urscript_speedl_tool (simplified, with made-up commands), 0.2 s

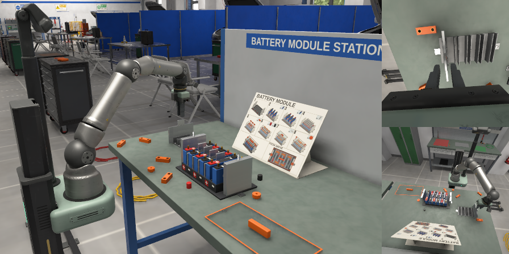R -61 480 1710, 0 100 0, 52 0 -85, 22. Base. Camera 634, -1 31 95, 100 2 0

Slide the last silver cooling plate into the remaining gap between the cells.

speedl(in_tool([0.000, -0.002, 0.019, 0.00, 0.00, 0.00]), a=5)
rq_move(204)
set_base([0.000, 0.000, 0.00])
